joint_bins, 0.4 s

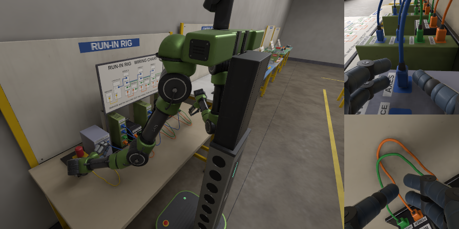R joints 42 -16 125 -20 -86 -100, 345 -447 115, 41 8 -91, 41 88 26, 6, tips 0 -12 146, 12 11 146, -12 11 147. L joints 36 18 59 53 -96 -118, 531 282 122, 25 -96 10, 13 -6 -99, 25, tips 0 21 145, 12 -20 146, -12 -21 147. Torso joints 689. Base. Camera -261 711 843, 50 -71 -50, -80 -60 5

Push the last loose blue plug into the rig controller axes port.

128 128 128 128 128 128 12 128 128 128 128 128 128 128 128 128 153 106 186 88 107 134 54 128 128 128 128 128 128 128 128 128 128 128 128 128
